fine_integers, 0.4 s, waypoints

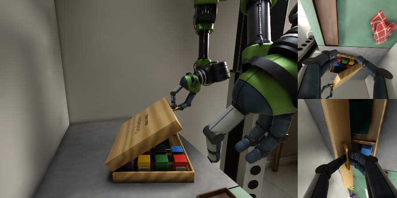R 365 203 224, 58 9 -81, -81 6 -58, 0, tips 0 -5 144, 12 3 144, -12 5 145. L 378 614 262, 12 -32 -94, 98 20 6, 46, tips 0 32 146, 12 -31 147, -12 -31 147. Base. Camera 529 827 399, -8 -97 -22, -100 9 0
36521,20290,22427,-18001,18532,-4870,0,0,-473,14403,1152,292,14436,-1152,510,14476,37787,61414,26223,18026,21769,-2537,4559,0,3196,14561,1151,-3084,14665,-1152,-3062,14685,0,0,0

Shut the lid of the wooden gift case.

33497,20516,17856,-17450,17903,-5622,0,0,436,13983,1151,-427,14107,-1151,-481,13981,37752,61402,26254,18025,21766,-2534,4555,0,3211,14561,1151,-3100,14662,-1151,-2998,14677,5,2,1
